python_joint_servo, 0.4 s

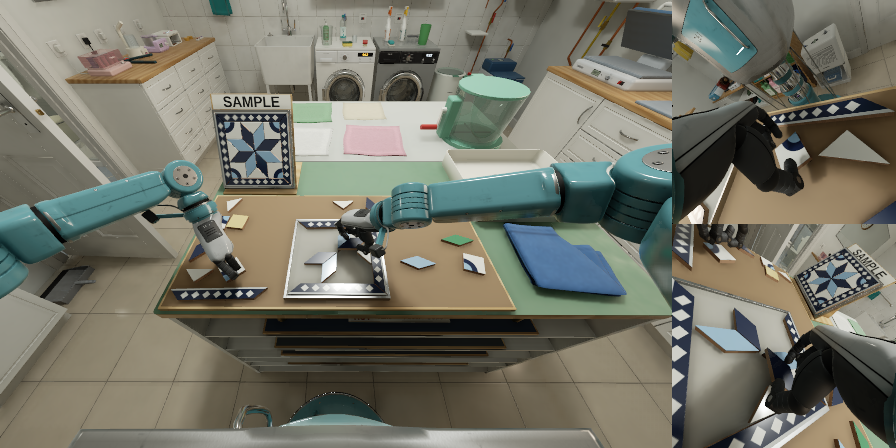R joints 97 31 -113 105 55 -38 49, 490 -45 39, -2 2 -100, 71 70 0, 17, tips 17 25 107, 17 69 107, 6 44 63. L joints 78 48 -85 82 114 -90 -108, 427 258 31, 0 0 -100, 75 66 0, 24, tips 16 -20 107, 16 -74 107, 6 -43 74. Torso joints 307. Base. Head 0 49. Camera 147 0 510, 66 0 -75, 0 -100 0
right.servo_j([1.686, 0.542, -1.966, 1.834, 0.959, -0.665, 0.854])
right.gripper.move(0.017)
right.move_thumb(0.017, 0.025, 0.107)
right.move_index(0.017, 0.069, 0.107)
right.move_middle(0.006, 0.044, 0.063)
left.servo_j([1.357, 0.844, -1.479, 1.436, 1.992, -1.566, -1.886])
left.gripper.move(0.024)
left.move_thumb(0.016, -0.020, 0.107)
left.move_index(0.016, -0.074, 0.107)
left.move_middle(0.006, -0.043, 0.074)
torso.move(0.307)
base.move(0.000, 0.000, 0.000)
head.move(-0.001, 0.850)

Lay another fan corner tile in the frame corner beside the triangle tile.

right.servo_j([1.681, 0.547, -1.967, 1.837, 0.944, -0.659, 0.852])
right.gripper.move(0.001)
right.move_thumb(0.018, 0.035, 0.102)
right.move_index(0.019, 0.059, 0.103)
right.move_middle(0.006, 0.044, 0.064)
left.servo_j([1.355, 0.835, -1.480, 1.426, 1.988, -1.569, -1.896])
left.gripper.move(0.029)
left.move_thumb(0.016, -0.016, 0.107)
left.move_index(0.016, -0.078, 0.107)
left.move_middle(0.007, -0.043, 0.074)
head.move(-0.004, 0.850)
